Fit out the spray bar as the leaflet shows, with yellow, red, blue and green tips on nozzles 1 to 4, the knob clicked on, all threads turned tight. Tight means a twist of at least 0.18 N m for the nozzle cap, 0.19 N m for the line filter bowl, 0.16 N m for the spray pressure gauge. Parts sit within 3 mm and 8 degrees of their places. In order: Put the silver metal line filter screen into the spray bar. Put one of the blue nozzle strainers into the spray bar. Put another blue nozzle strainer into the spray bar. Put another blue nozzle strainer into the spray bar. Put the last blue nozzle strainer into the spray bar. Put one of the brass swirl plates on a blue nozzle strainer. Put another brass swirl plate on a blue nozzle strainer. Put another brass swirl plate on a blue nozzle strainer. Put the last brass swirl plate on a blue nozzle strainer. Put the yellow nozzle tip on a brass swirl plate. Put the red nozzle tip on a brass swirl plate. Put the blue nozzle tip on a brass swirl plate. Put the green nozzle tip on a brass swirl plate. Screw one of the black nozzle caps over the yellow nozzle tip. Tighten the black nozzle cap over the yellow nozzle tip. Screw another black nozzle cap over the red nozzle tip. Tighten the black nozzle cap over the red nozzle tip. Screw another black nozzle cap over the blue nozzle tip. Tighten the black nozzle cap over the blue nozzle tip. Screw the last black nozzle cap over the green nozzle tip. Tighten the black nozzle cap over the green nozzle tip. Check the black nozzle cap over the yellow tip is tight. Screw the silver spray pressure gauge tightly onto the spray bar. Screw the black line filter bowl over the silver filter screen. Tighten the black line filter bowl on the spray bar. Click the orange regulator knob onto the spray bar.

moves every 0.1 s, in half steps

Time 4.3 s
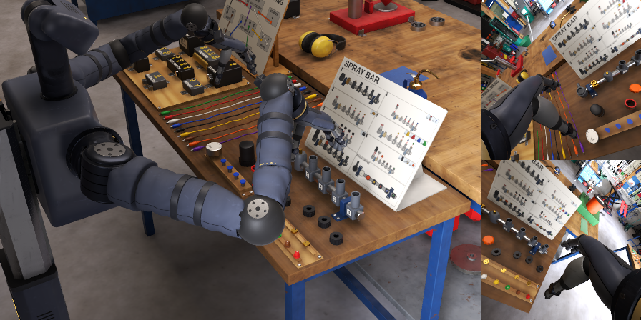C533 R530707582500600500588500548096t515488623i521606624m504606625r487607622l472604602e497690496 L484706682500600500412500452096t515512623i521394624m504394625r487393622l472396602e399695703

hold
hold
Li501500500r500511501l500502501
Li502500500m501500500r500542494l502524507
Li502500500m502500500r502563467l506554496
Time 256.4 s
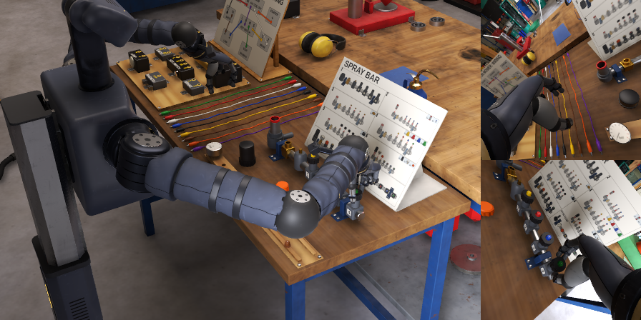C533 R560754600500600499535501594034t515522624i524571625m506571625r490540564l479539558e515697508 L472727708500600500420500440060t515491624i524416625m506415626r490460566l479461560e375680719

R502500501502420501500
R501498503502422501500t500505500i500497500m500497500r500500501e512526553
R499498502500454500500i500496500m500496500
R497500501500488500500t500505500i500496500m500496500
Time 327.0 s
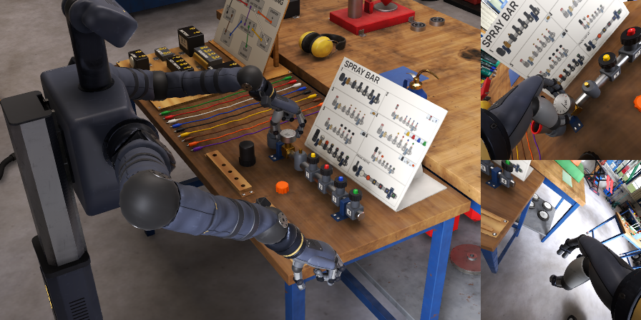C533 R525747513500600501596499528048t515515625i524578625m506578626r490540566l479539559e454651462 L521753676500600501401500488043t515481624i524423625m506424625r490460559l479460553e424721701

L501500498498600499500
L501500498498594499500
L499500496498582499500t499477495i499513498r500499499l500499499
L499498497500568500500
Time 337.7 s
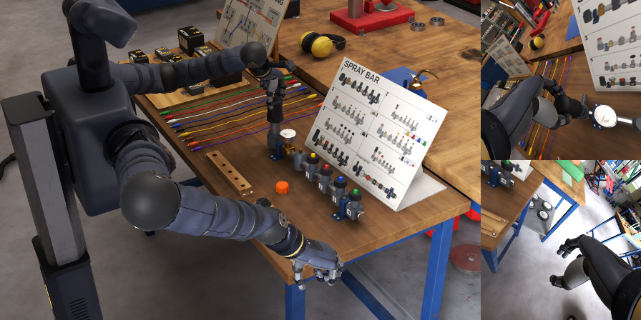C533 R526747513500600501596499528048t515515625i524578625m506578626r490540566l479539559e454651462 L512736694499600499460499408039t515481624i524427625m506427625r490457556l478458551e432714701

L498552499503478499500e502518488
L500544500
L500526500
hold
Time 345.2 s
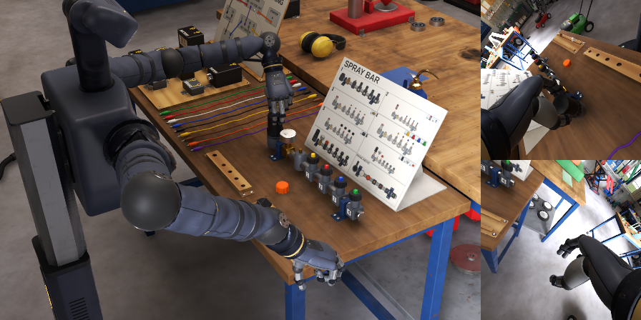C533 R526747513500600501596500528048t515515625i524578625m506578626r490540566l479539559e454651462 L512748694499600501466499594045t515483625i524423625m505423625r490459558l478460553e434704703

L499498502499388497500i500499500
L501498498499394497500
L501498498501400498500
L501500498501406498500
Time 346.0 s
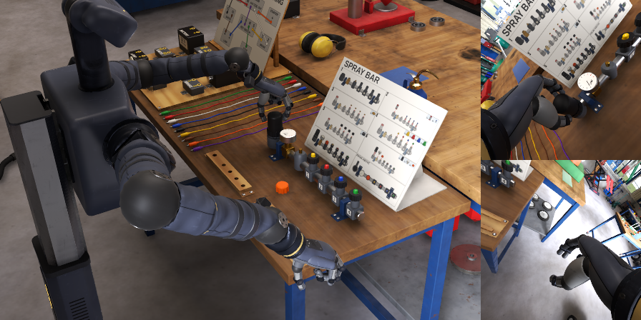C533 R525747513500600501596499528048t515515625i524578625m506578626r490540566l479539559e454651462 L512748694499600500403499476047t515484625i524423625m506422626r490460562l478460556e412715710

L502500501500390500500l500500503
L501500498502396501500t500495500i499505500m500505500r500499504l500501504e562512468
L501498498502438501500
L500498500502482501500t500495500i500502500m500505500
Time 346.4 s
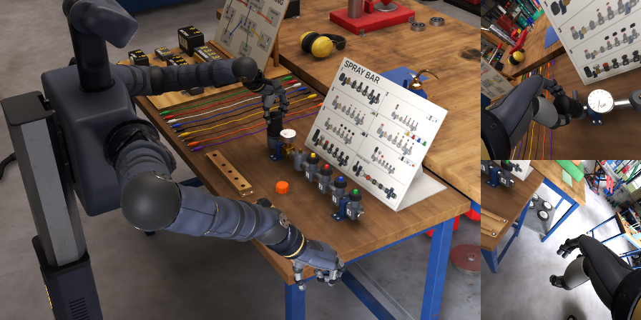C533 R526747512500600501596500528048t515515625i524578625m506578626r490540566l479539559e454651462 L512747694500600500432500427042t515482625i524425626m506425626r491460566l478461560e421718705

Lt500496499i500502499m500502499
Lt501489498i499505499m500504498r500500498l501499498
Lt501483496i499508498m500508497r500500497
Lt501482496i499509498l501500497
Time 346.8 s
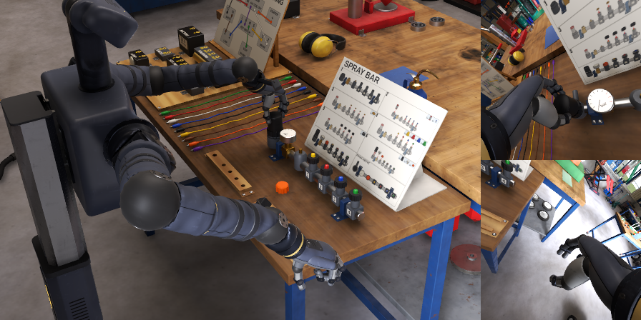C533 R526747513500600501596499528048t515515625i524578625m506578626r490540566l479539559e454651462 L512748694500600500432500427039t515480624i524426625m506426625r491459564l479460558e421718705

Li499510499m500509498r499500497l500500497
Lr499500497
L499498502r500500497l500500498
Lr500500497l501499498
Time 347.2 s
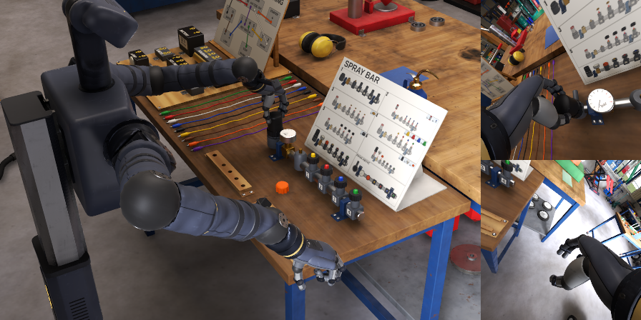C533 R526747513500600501596499528048t515515625i524578625m506578626r490540566l479539559e454651462 L512747694500600500431500427039t515480624i524426626m506426625r490460561l479460555e421718705

hold
L500498500i499509498r500499497l500499498
hold
hold
L500498500499548502500t502482496r500499498l500499498
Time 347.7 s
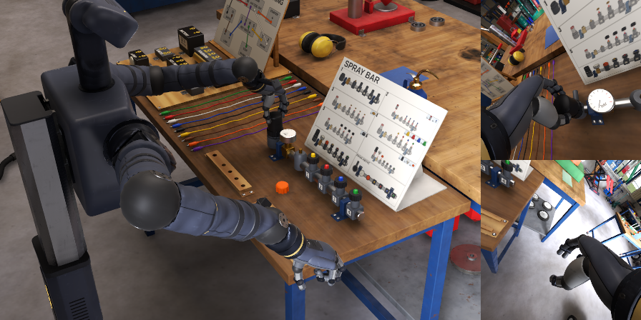C533 R526747513500600501596499528048t515515625i524578625m506578626r490540566l479539559e454651462 L512747694500600500432500427039t515481624i524426625m506427625r490459558l479459552e421718705

L500498500499594502500
L497498501498608499500
L498498499499608497500r499499499e459456533
L498498499499602497500e481442530
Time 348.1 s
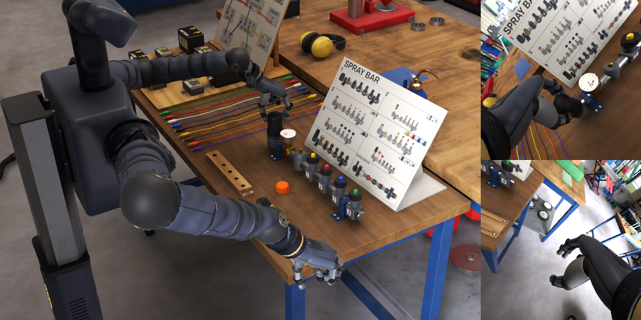C533 R525747513500600501596499528048t515515625i524578625m506578626r490540566l479539559e454651462 L512748694499600501400499492039t517480624i524426625m506427625r490458556l478458551e411712711

L498498499498594499500
L498498499498590499500
L498498499498592499500t499483496r500499500
L498498499500594500500
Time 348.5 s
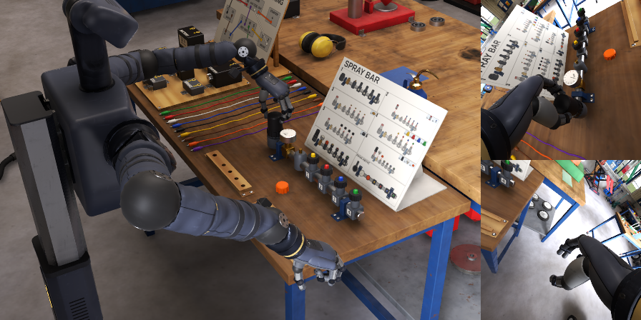C533 R526747513500600501596499528048t515515625i524578625m506578626r490540566l479539559e454651462 L512748694500600500418500557039t517480624i524426625m506426625r490457555l478458551e416708711

L498498499500602500500e581482468
L500498500500610500500
L500498500500612500500
L498498499502604501500t500487498i499507499m500507498
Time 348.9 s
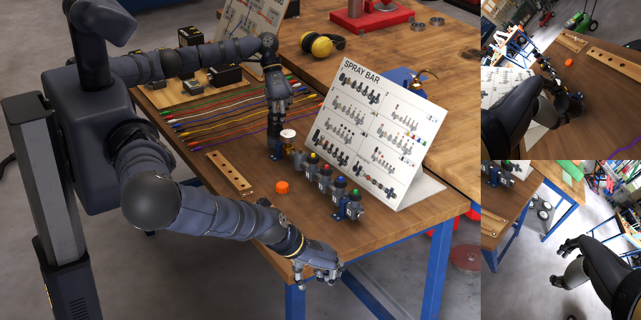C533 R526747513500600501596500528048t515515625i524578625m506578626r490540566l479539559e454651462 L512748694500600500483501598039t516480624i524426625m506426625r490457556l478458551e436703702

L498498499502562501500t500496500i500502500m500502500
L498498499502510501500t500501500i500499500m500499500
L497498501502454501500t500501500i500497500m500497500
L497500503502410501500t500501500i500496500m500496500e406534563
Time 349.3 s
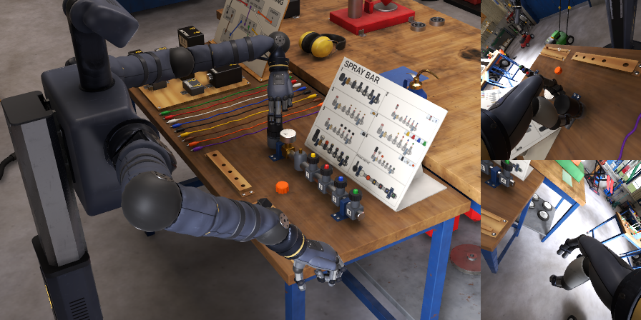C533 R526747512500600501596500528048t515515625i524578625m506578626r490540566l479539559e454651462 L512747694500600500495500600043t515483625i524424625m506425626r490457556l478458551e440702699

L497500503500390500500i500498500
L497500501501388498500r500501502l500501501
L501500498501394498500r500502502l500502502
L501500498499400497500r500501502e428496532
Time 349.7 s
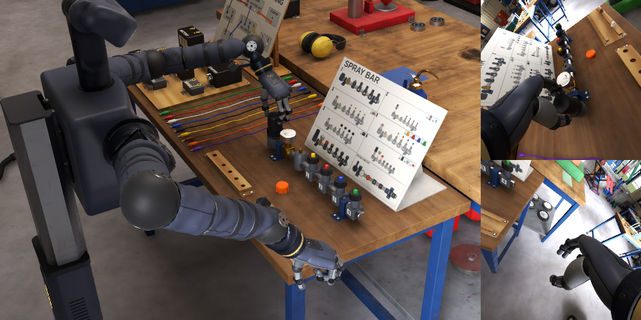C533 R525747513500600501596499528048t515515625i524578625m506578626r490540566l479539559e454651462 L512748694499600501432498573046t516483625i524422625m506422626r490458557l478459551e418707710

L499500497499406497500r500500502l500500502e446498522
L499500497499410497500r500500504l501500503e468526502
L500500500500410500500e488550485
L500500500500404500500t499500500m500501500r500500504l501502503
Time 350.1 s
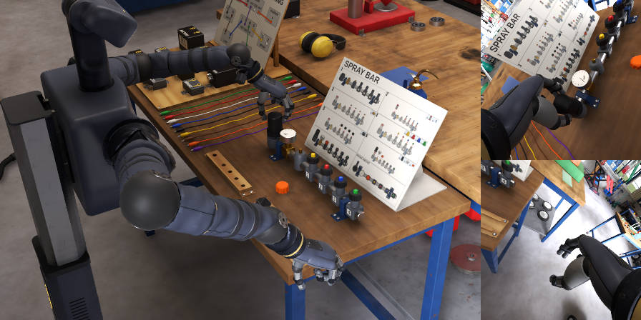C533 R525747513500600501596499528048t515515625i524578625m506578626r490540566l479539559e454651462 L512747694499600500400499504046t516483625i524422625m506422626r490459561l478460555e411711712

L502500501500398500500r500500502l501502503
L503500499500394500500r500500502
L501500498502396501500t500496500i499504500m500504500r500501503l500499503
L501500498502432501500t500495500i499505500m500506500l500499502
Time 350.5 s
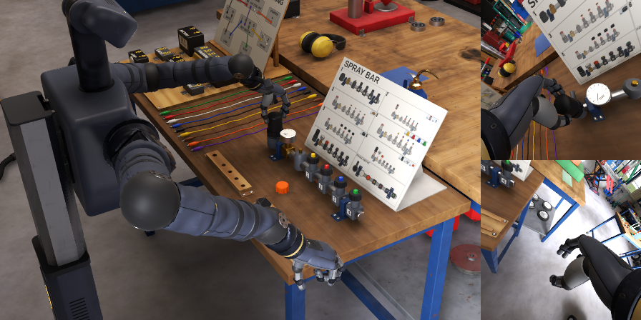C533 R525747513500600501596499528048t515515625i524578625m506578626r490540566l479539559e454651462 L512747694500600499425499434044t515483625i524423625m506424626r490459564l479462558e419717706

L500500500t500495500i500505500m500506500
L499500502501498503500t501496499i500501500m500502499
L497502501502510501500t502489498i500503499m500504498r500500499l500500499
L498502499500546500500t502483496i499506498m500507497r500500497l501500497
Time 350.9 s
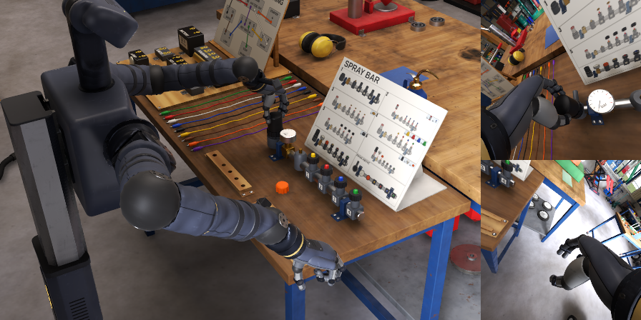C533 R526747513500600501596499528048t515515625i524578625m506578626r490540566l479539559e454651462 L512747694500600500431500428041t515482624i524426625m506426626r490460566l479461559e421717705

L500502500499586502500t501481496i499508498m500509497
L500500500500606500500r500500497l501499497
L500500500498608499500r500500497e460460531
L500500500498602499500l500500498e480446527
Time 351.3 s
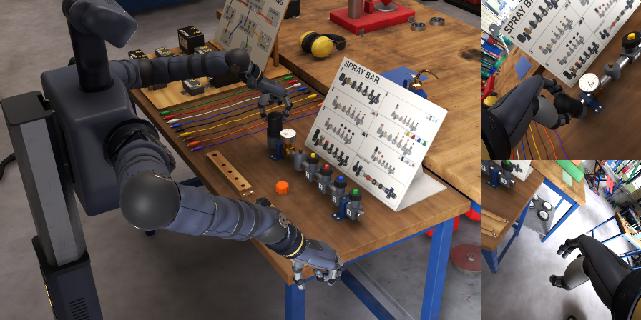C533 R525747513500600501596499528048t515515625i524578625m506578626r490540566l479539559e454651462 L512748694499600500400499490039t515480624i524426625m506426625r490460562l479460556e412712711

L500500500498594499500r500500497l500500498
L498500499498590499500e519482500
L498500499498592499500r500499497l500499498
L500500500498594499500
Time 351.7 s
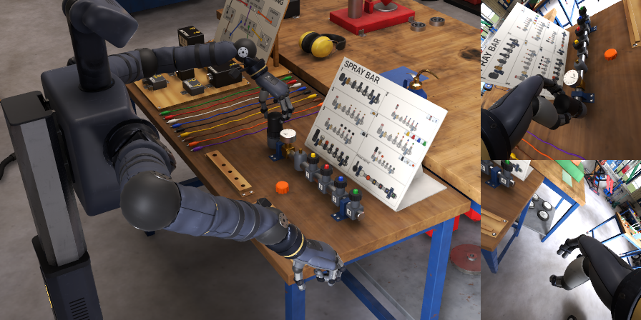C533 R526747513500600501596499528048t515515625i524578625m506578626r490540566l479539559e454651462 L512748694499600500417499556039t515480624i524426625m506426625r490459559l479460553e415707712

L500500500500602500500
L498500499501608498500i499509499r500499498l500499499
L498500499501612498500
L500500500500608500500t500486497i500507499m500507498
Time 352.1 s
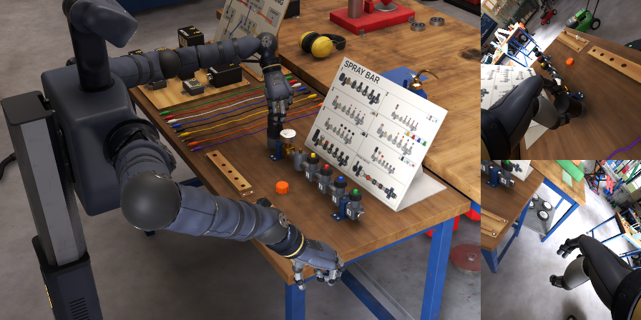C533 R526747513500600501596499528048t515515625i524578625m506578626r490540566l479539559e454651462 L512748694501600500480500598039t515480624i523426625m506426625r490458556l478459552e435704703

L498500499501568503500t500495499i500503499m500503499r500500501
L498498499502516501500t500501500i500499500m500499500r500501501l500501501
L497500501502458501500t500501500i500497500m500497500e454516535
L497500503502412501500i500497500
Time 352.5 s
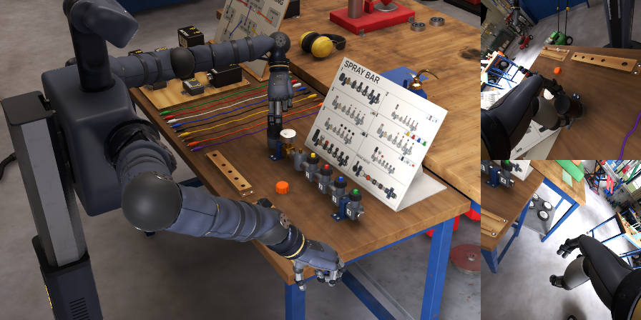C533 R526747512500600501596500528048t515515625i524578625m506578626r490540566l479539559e454651462 L512748694500600500497500600043t515483624i524425625m506425625r490459557l478459552e440701699

L497500503500390500500
L497498501501388498500i500501500e390524555
L500500500499394497500i500501500
L501500498499400497500
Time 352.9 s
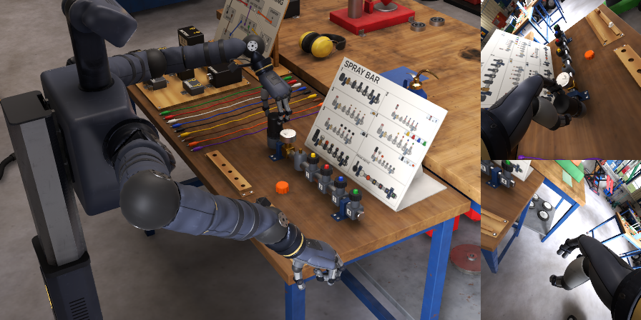C533 R525747513500600501596499528048t515515625i524578625m506578626r490540566l479539559e454651462 L512748694499600501427499568044t515482624i524423625m506423625r490459557l478460552e419707710

L500500500499404497500
L500500500501408498500e462520506
L498500499501410498500e485546488
L501500498500406500500
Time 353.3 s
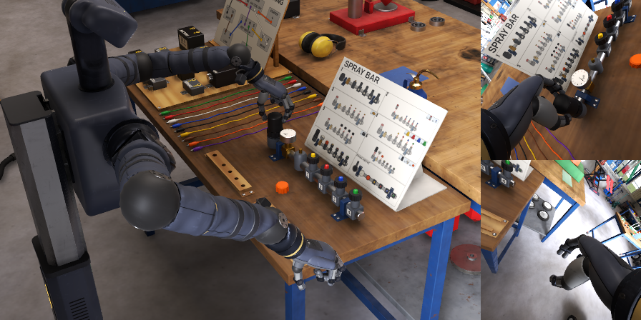C533 R525747513500600501596499528048t515515625i524578625m506578626r490540566l479539559e454651462 L512748694499600500400499506044t515482624i524423625m506423625r490459557l478460552e411711712

L502500501500400500500
L502498501500394500500
L500500500500394500500t500498500i500502500m500502500r500501507l501501506
L501500498502428501500t500500501i500504500m500505500r500501509l501501507
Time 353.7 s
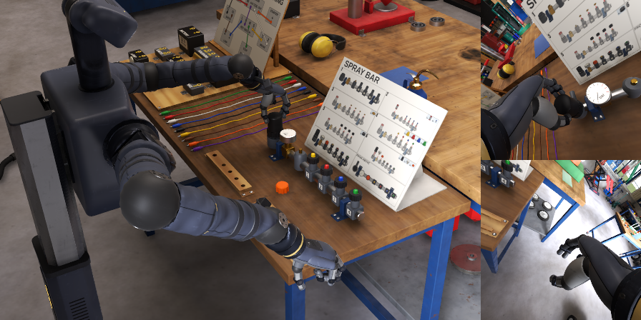C533 R525747513500600501596499528048t515515625i524578625m506578626r490540566l479539559e454651462 L512748694500600499418499443044t515483624i524424625m506423625r490459558l478460553e419717706

L501500498502474501500i500504500
L499500502501500503500t501498500i500499500m500501500
L497500501t501490498i499501500m500502499r500499499l500500499
Lt501483496i499505499m500505498r500500497l500500497
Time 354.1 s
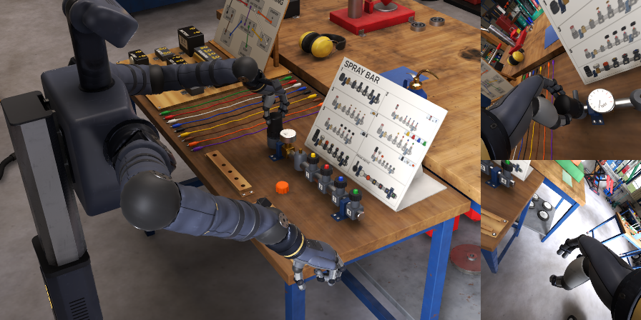C533 R526747513500600501596499528048t515515625i524578625m506578626r490540566l479539559e454651462 L512748694500600500431500428041t516482625i524425625m506426625r490460566l479461559e421717705

Lt500482496i499508499m500507498
L500500500500502500500i499509499m500509498r500500497l501499498
L500500500500538500500t500483497r500500497l501499498
L500500500500582500500l501499498
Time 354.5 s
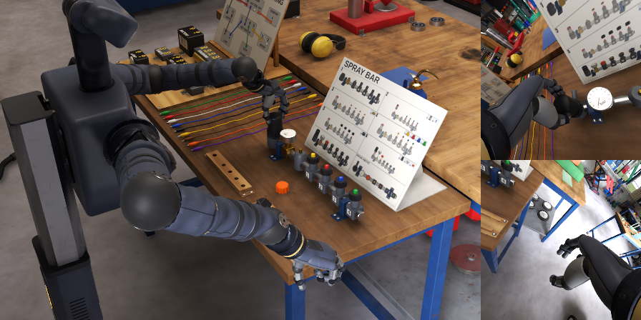C533 R526747512500600501596500528048t515515625i524578625m506578626r490540566l479539559e454651462 L512748694499600500424500435039t515480624i524426625m506426625r491460562l479460556e419717706

L500500500500604500500m500508498r500500497l500500498
L500500500498608499500e460462531
L500500500498602499500r499499497l500500498e478448528
L500500500498596499500e497458516
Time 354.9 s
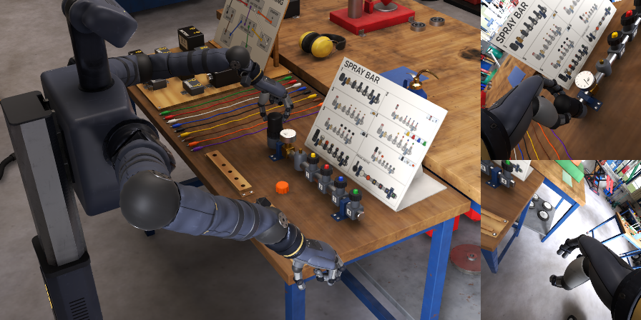C533 R525747513500600501596499528048t515515625i524578625m506578626r490540566l479539559e454651462 L512748694499600501400499506039t515480624i524426625m506426625r490460559l479460553e411709712

L500500500498592499500
L500500500498592499500t500483496r500499499l500499499
L498500499498594499500
L500500500500600500500
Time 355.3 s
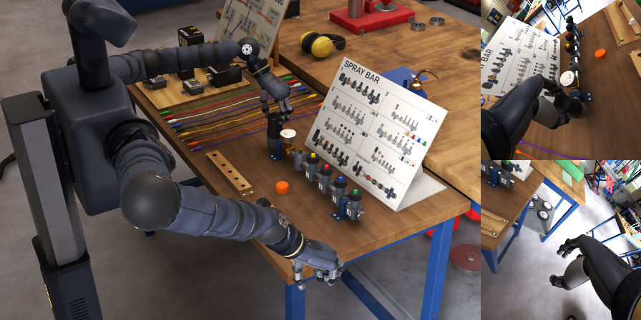C533 R525747513500600501596499528048t515515625i524578625m506578626r490540566l479539559e454651462 L512748694500600500421500561039t515480624i524426625m506426625r490459557l478459552e418707710

L500502500500608500500r500499499l500500499
L500500500500612500500
L500502500502610501500t501486497i499508498m500507498
L498500499502572501500t500494499i500503499m500503499
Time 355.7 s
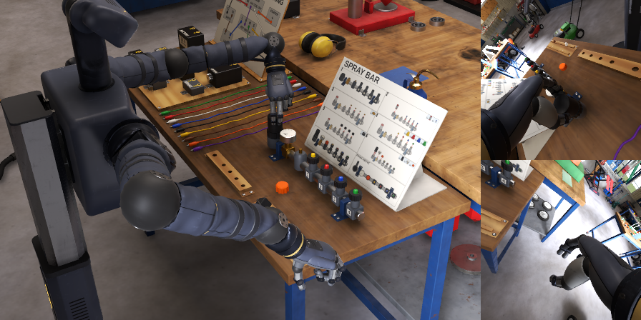C533 R526747513500600501596499528048t515515625i524578625m506578626r490540566l479539559e454651462 L512748694500600500499500600039t514480624i524426625m506426625r490458556l478459551e441702699

L498500499502520501500t500501500i500499500m500499500r500501501l500500501
L497500501502462501500t500501500i500497500m500497500e459512533
L497500503502416501500t500502500i500496500m500496500
L497500503500394500500t500501500m500498500
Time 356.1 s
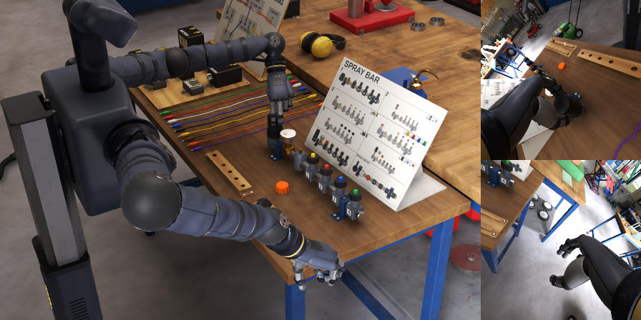C533 R526747513500600501596500528048t515515625i524578625m506578626r490540566l479539559e454651462 L512748694499600501480499598044t514483624i524423625m506423625r490459557l478459552e435703703

L499500502501388498500
L501500498501392498500t500501500e404510545
L501498498499400497500
L499498497499406497500r500500502l501500501
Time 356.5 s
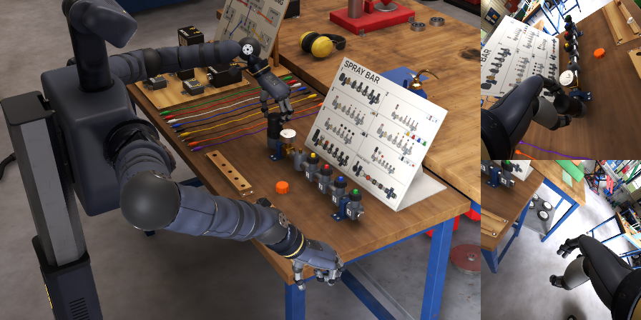C533 R526747512500600501596499528048t515515625i524578625m506578626r490540566l479539559e454651462 L512748694499600501417499555046t514484624i524422625m506423625r490459557l478459552e416706712

L499500497499408497500i500501500r500501504l501501504e463522504
L501500498501410498500l500500503e484552486
L502500501500402500500t501500500l500502504e506568470
L502500501500392500500r500500502
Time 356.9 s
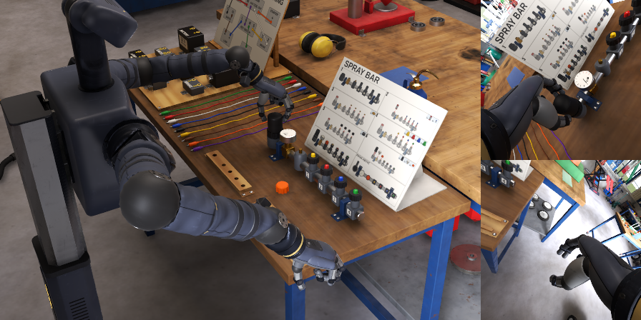C533 R525747513500600501596499528048t515515625i524578625m506578626r490540566l479539559e454651462 L512748694499600500401499489046t515484624i524423625m506423625r490460561l478460556e411715710

L500500500502388501500r500500502l501501503
L500498500502392501500t500497500i500503500m500503500r500500505l501500503
L500498500503430499500t500495500i500505500m500505500
L501500498502476501500t500495500m500505500r500500502
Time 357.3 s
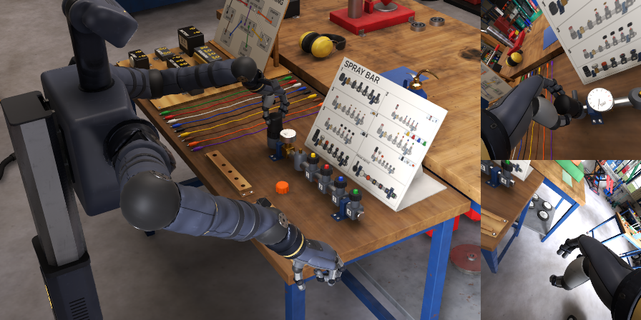C533 R526747512500600501596500528048t515515625i524578625m506578626r490540566l479539559e454651462 L512748694501600500432500427042t515482624i524425625m506425625r490460566l479461560e421720703

L500502500501500503500t500501500i500499500m500502500
L497502501499510502500t501494499i499502500m500502499l500500499
L497502501500544500500t501487498i499506499m500505498r500500497l500500497
L500502500500586500500t501482497i499509499m500508498
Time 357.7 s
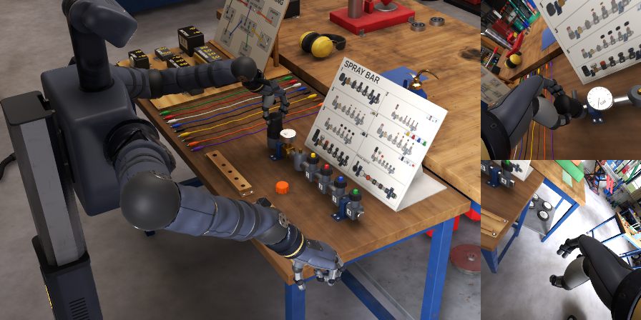C533 R526747513500600501596499528048t515515625i524578625m506578626r490540566l479539559e454651462 L512748694500600500428500431041t515481624i524425625m506426625r490460566l479461559e419720705

L500500500500606500500r500500497l501500497
L498500499500608500500t500483496i499509498m500508498r500500497e462466529
L500502500498604499500i499510498m500509498r500500497l501499498e481448530
L500502500498598499500r500500497l500500498e502452520
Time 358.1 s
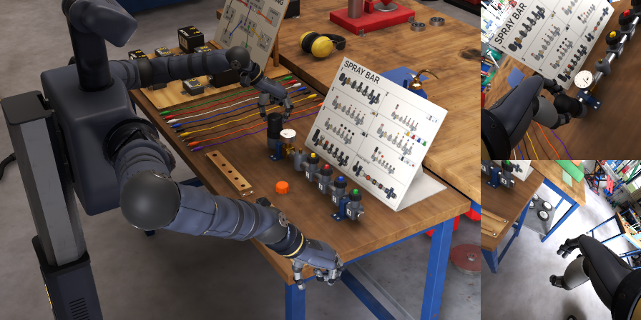C533 R525747513500600501596499528048t515515625i524578625m506578626r490540566l479539559e454651462 L512748694499600501400499509039t515480624i524426625m506426625r491460561l479460555e411712711

L499500502498596499500
L500500500498596499500r500499497l500500498
L500500500498598499500
L500500500500604500500
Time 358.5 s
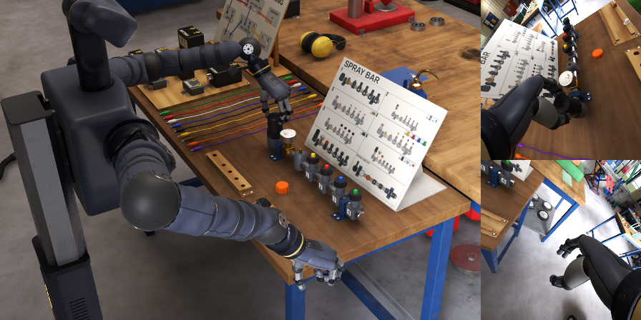C533 R525747513500600501596499528048t515515625i524578625m506578626r490540566l479539559e454651462 L512748694500600500430499572038t515480624i524426625m506426625r491459558l479460553e420709709

L500502500500610500500r499499499l500499499
L498502499500614500500
L498500499500602500500t500488498i499507499m500506498
L498500499500558500500t500496500i500502500m500502500r501500500l500501500
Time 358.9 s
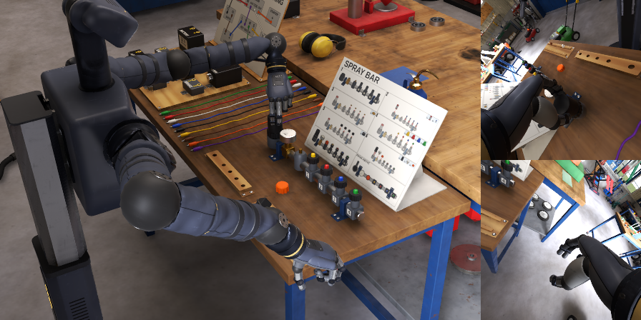C533 R526747513500600501596499528048t515515625i524578625m506578626r490540566l479539559e454651462 L512748694501600500502500600039t515480624i524427625m506427625r490459557l478459552e442702697

L497500501502504501500t501500500i500499500m500499500
L497500503502448501500t500501500i500497500m500497500e445520543
L497502503502406501500t500501500i500497500m500497500
L497500501500390500500i500498500m500498500
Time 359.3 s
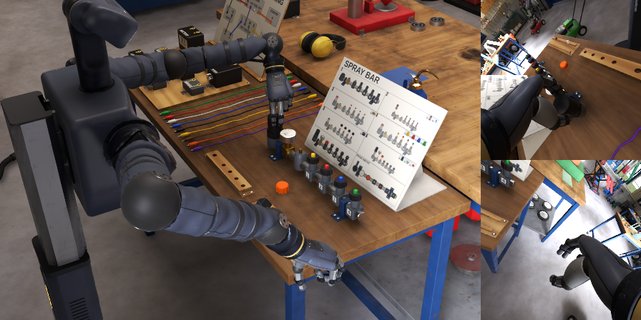C533 R526747513500600501596499528048t515515625i524578625m506578626r490540566l479539559e454651462 L512749694500600501474499597044t515483624i524424625m506424625r491459557l478460552e433705703

L499498502501388498500
L500498500499394497500
L501498498499402497500e429502528
L501498498499406497500
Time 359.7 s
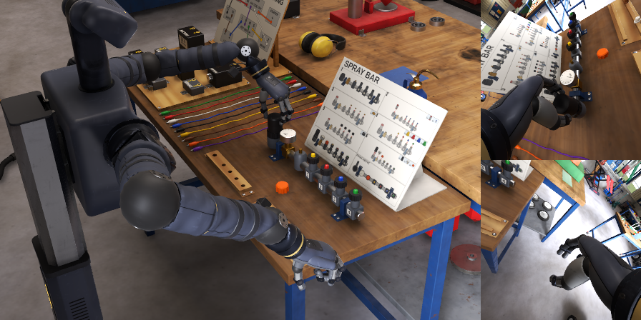C533 R525747512500600501596499528048t515515625i524578625m506578626r490540566l479539559e454651462 L512748694499600501414499551045t515483624i524422625m506423625r491459557l478460552e415709711

L501500498501406498500r500501501l501500501e469530498
L501500498501404498500r500502503e491564476
L500500500500398500500r500502503l500500504
L502500501500394500500r499500505
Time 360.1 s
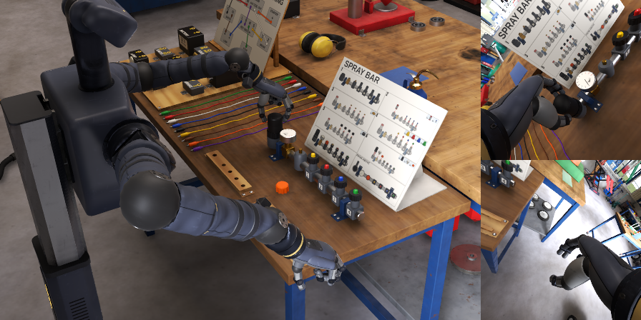C533 R525747513500600501596499528048t515515625i524578625m506578626r490540566l479539559e454651462 L512749694499600500402499481045t515483624i524423625m506423625r491461560l479460554e412717709

L502500501500390500500
L500500500500404500500t500495500i500505500m500505500r499499505l500501504
L501498498502448501500e536504481
Lt501500500i500505500m500505500
